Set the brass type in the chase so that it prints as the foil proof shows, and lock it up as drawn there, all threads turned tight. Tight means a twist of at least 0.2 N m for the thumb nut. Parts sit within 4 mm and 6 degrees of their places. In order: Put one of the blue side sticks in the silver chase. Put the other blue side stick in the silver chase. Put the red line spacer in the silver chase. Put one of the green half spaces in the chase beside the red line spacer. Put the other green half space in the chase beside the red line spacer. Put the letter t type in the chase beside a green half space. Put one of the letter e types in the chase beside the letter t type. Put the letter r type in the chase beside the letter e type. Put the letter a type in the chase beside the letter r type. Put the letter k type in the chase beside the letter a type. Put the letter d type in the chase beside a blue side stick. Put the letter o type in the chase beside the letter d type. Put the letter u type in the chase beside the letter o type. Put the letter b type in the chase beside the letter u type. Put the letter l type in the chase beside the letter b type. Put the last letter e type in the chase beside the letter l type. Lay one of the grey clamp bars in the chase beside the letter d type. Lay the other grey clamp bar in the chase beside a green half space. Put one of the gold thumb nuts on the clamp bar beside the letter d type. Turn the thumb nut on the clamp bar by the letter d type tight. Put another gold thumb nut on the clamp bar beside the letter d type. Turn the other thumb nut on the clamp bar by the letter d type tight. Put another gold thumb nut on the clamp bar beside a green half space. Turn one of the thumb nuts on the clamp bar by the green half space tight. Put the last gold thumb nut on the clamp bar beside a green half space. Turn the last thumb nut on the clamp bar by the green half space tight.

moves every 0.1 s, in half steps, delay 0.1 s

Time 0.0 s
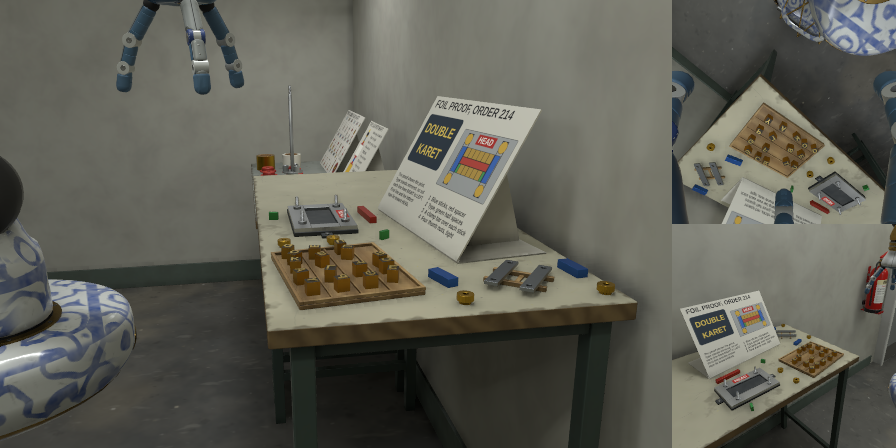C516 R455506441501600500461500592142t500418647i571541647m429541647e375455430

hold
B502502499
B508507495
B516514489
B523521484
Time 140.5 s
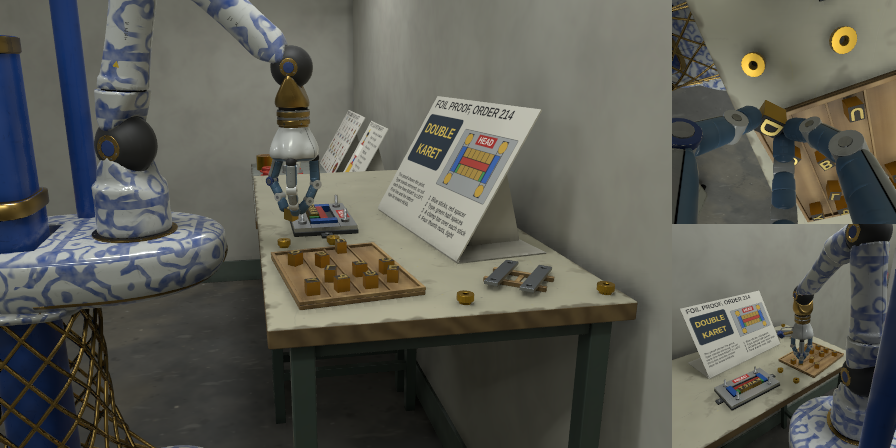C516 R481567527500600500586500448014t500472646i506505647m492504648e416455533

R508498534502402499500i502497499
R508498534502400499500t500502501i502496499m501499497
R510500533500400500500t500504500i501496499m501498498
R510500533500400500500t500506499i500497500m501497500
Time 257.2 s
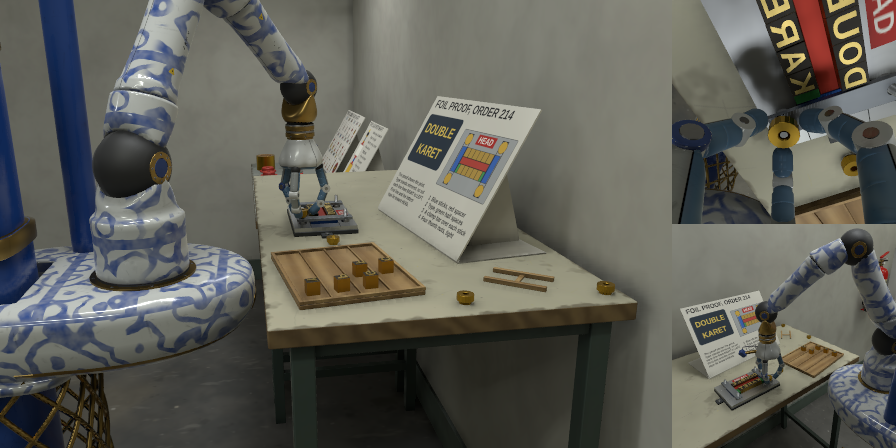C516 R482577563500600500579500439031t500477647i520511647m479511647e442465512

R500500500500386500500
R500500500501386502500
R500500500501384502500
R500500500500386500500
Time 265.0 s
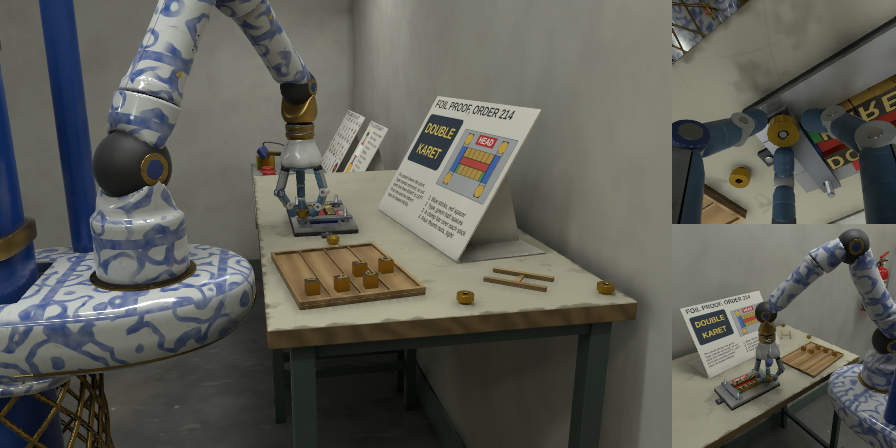C516 R482578563500600500568500573032t500476646i521512646m479512647e449465508

R500500500500388500500
R500498500500388500500
R500498500500384500500
R500500500498386501500
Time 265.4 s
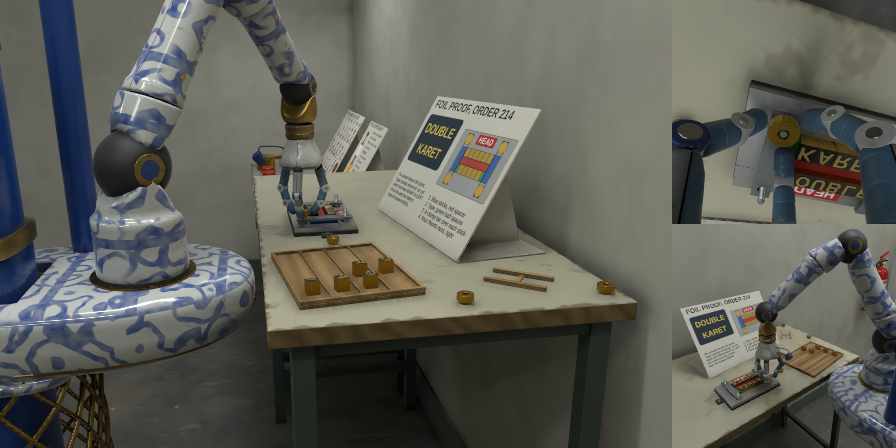C516 R482577563500600500492500600032t500476646i521512646m479512647e453465505

R500500500498386501500
R500500500501386502500
R499500498501386502500
R500500500500386500500e517504489
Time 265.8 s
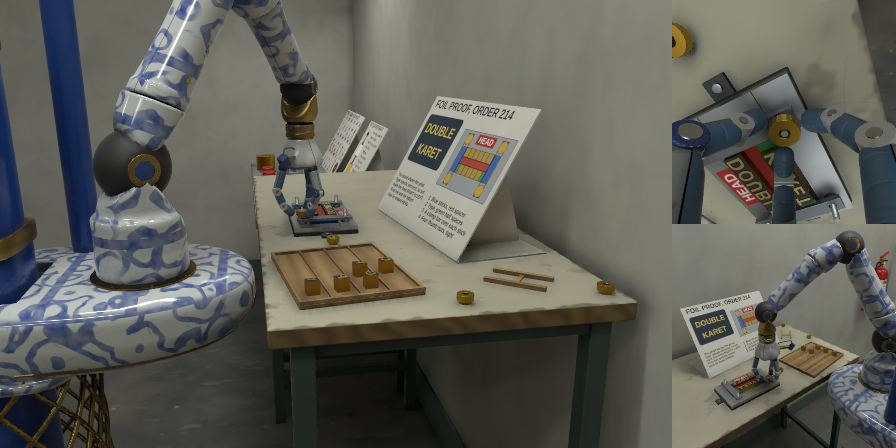C516 R482577563500600500420500560032t500476646i521512646m479512647e458466502

R500500500500386500500
R500500500500386500500
R502500499500386500500
R500500500501386502500
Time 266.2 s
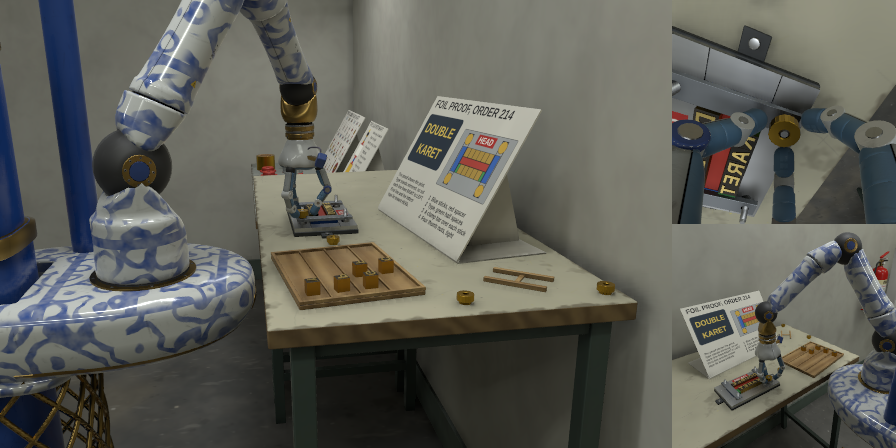C516 R482578563500600500402500481032t500476646i521512646m479512647e463468500

R499500498500392503500
R500498500500432500500
R500500500
hold
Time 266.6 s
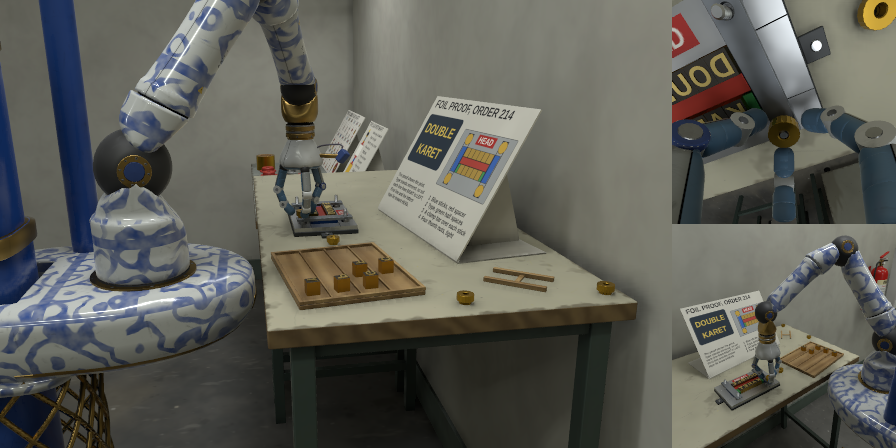C516 R482577563500600500431500428032t500476646i521512646m479512647e467469498

R500500500500500500500
hold
Rt500502501i499499501m503498500
R500498500500504500500t500504501i497498501m505497500
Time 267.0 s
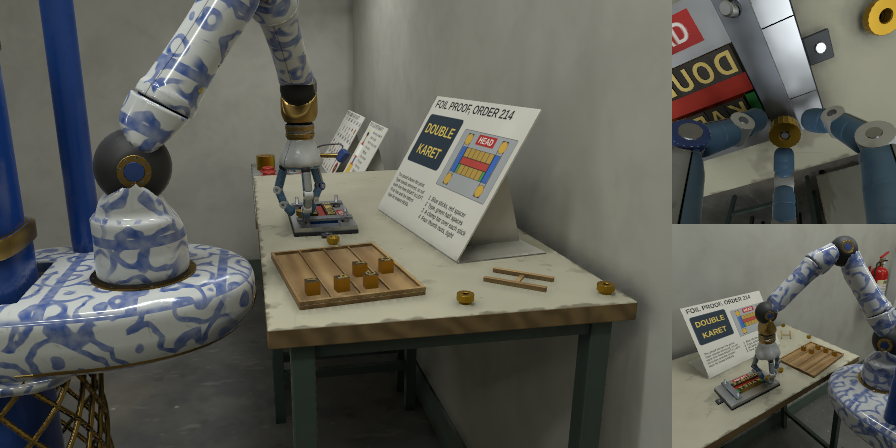C516 R482578563500600500431500427031t500477646i521512646m479512647e467469498

R502498499500510500500t500505500i496498500
R500500497500518500500t500506500i495497500m505497500
R499500498500528500500t500506500i495497500m501500500
R500500500500544500500t500501500i495497500
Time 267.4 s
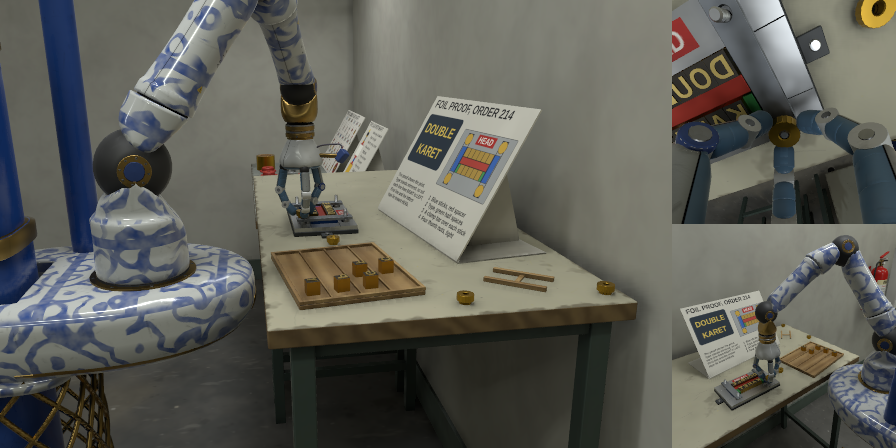C516 R482577563500600500422500437022t500481648i517510647m483510647e466469498

R500500500500560500500t500503498i497498498m504497498
R499502498500586500500t500507497i493496496m509494496
R500500500500610500500t500510496i489496494m513491494
R500500500500620500500t500511495i486496493m514490492
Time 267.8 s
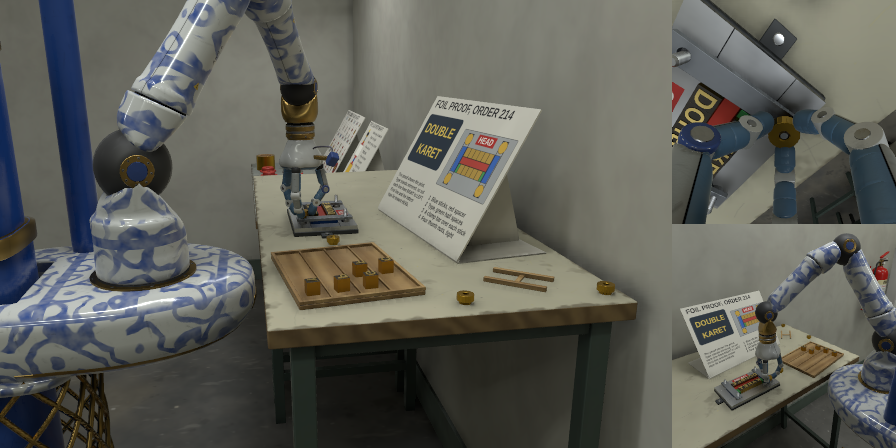C516 R482578563500600500400500492020t500483647i516507646m485510647e462467500

R500500500499622498500t500512495i485495493m514489492
R498498501499620498500i485496493
R500498503500620500500t500511495i485496493
R501498502500622500500
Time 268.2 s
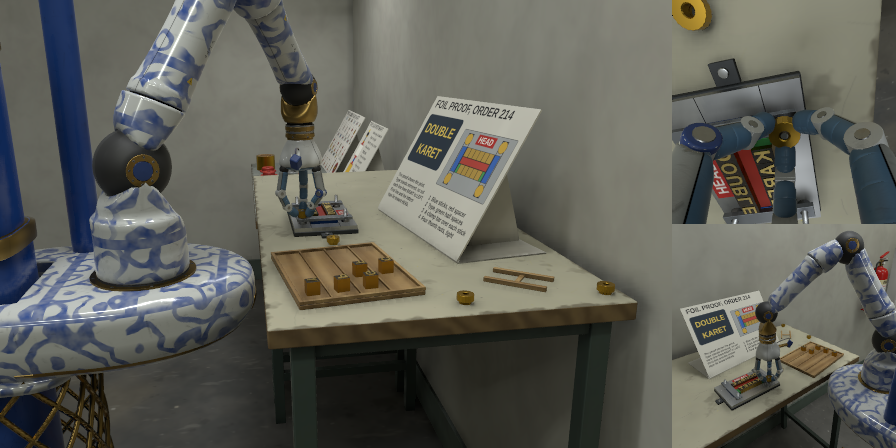C516 R482578563500600500431500572019t500483647i516507646m485510647e456466503

R501498502500622500500
R501500502499620498500
R501498502499620498500i484497493m513489492
R501498502500622500500
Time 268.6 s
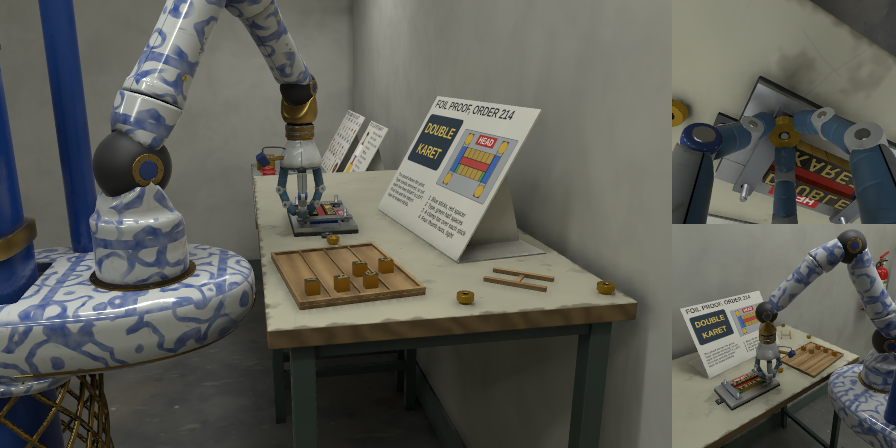C516 R481578563500600500512500599019t500483647i516507646m485510647e452465506

R501498502500622500500
R503498500499620498500
R503498500499622498500
R503498500502622499500
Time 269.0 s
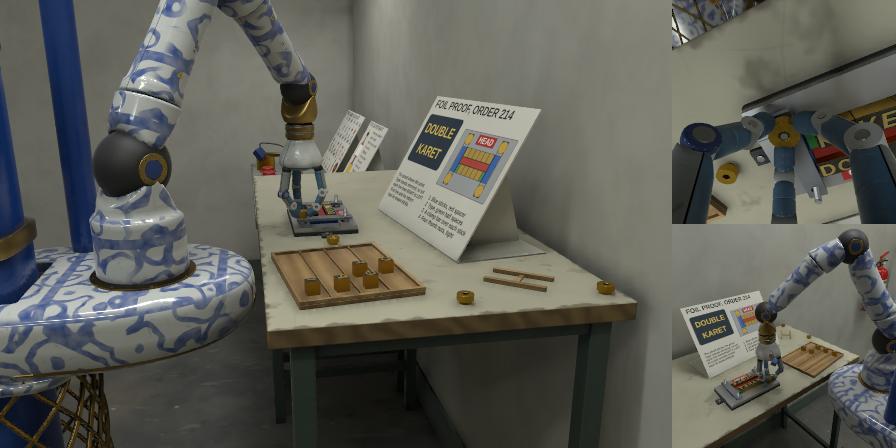C516 R481578563500600500585501552019t500483647i515508646m484509647e448465509

R503498500502620499500i484498493m514489492
R502498499499620498500e475500517
R502498499499622498500
R502498499499622498500
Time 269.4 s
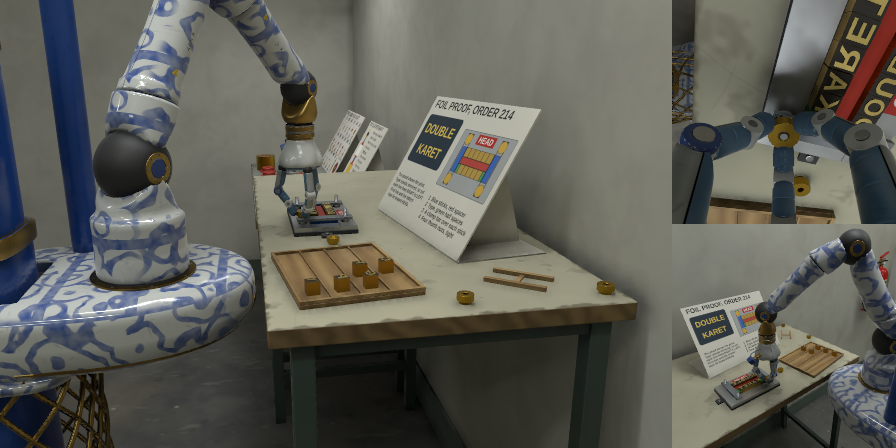C516 R482578564500600500594500467019t500483647i514509646m483509647e443465512

R502498496500620500500
R500500497500622500500
R500500497499622498500
R499498498499622498500
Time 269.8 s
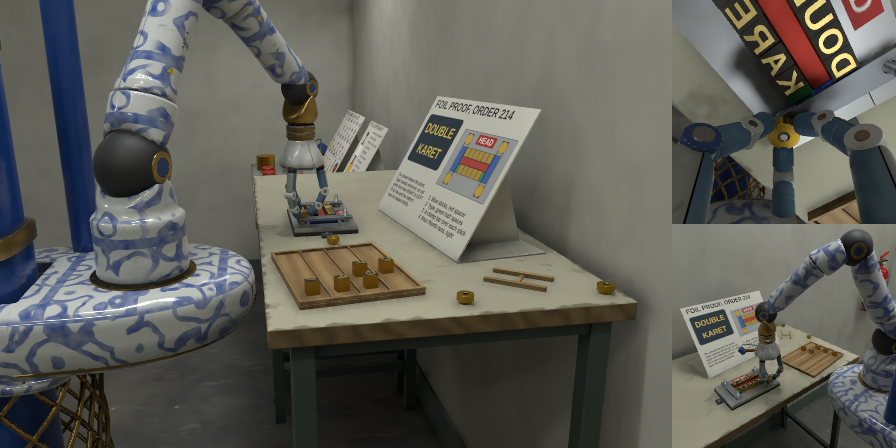C516 R482578563500600500535500406019t500483647i514509646m483509647e440465515

R499498498500614500500
R499498498500574500500
hold
hold
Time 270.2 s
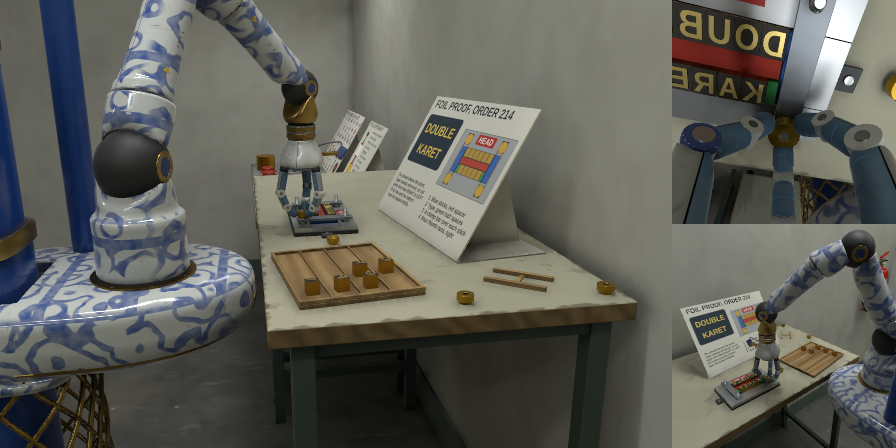C516 R482578563500600500481500402019t500483647i514509646m483509647e437466516

R499498498500500500500
Rt500508496i489497495m512492494
R497498500500498500500t500503499i496499499m504497499
R497498500500494500500t500499500i501500500m499500500
R497498500500490500500t500499500i501501500m499501500
R499500498498484501500t500498499i501501499m498501499
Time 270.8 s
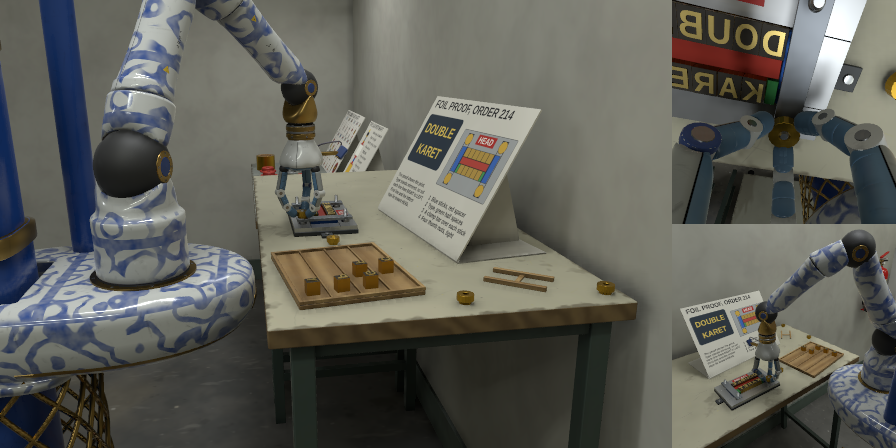C516 R482578563500600501484501401023t500481647i516509647m482510648e437465516

R499500498498468501500t500498499i501502499
R500500500500450500500t500494500i504503500m496503500
R500498500502422499500t500495500m497502500
R500500500500400500500t500497500i503501500
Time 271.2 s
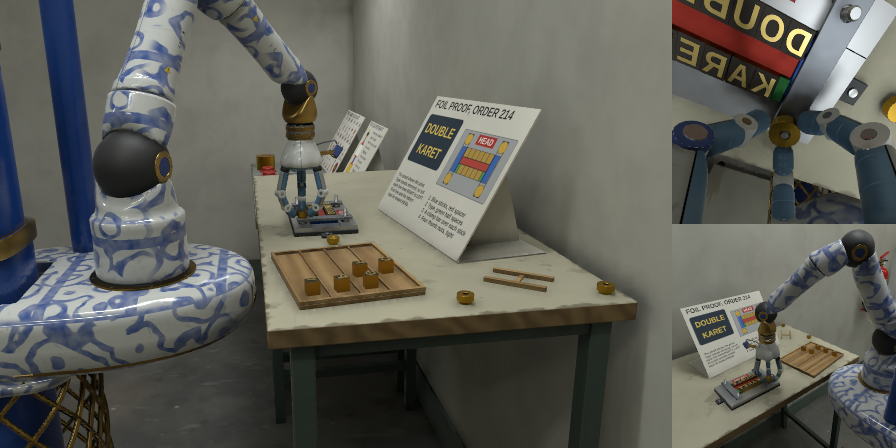C516 R482578563500600500521500402031t500476647i519512646m479512647e439465515

R502500499500390500500
R502500499501386502500i501500500
R500498500501384502500
R500498500501386502500
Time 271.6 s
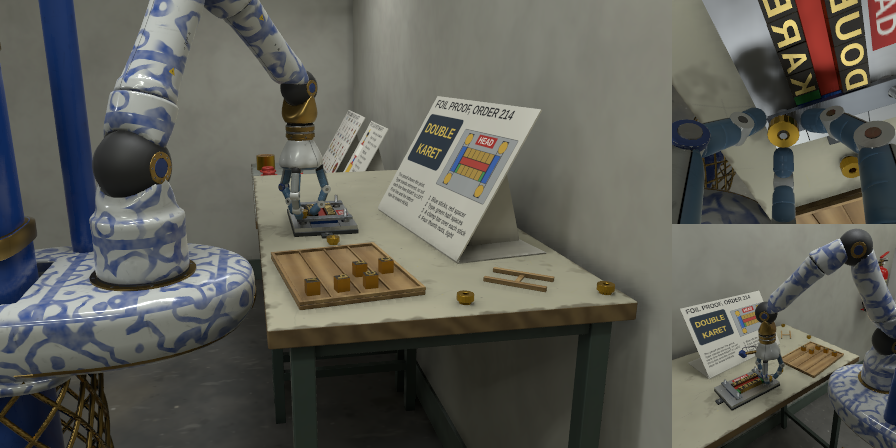C516 R482578563500600500586500449033t500475647i521512646m478512647e443465512

R500500500500386500500
R500500500500386500500
R500500500501388502500
R502498499501386502500
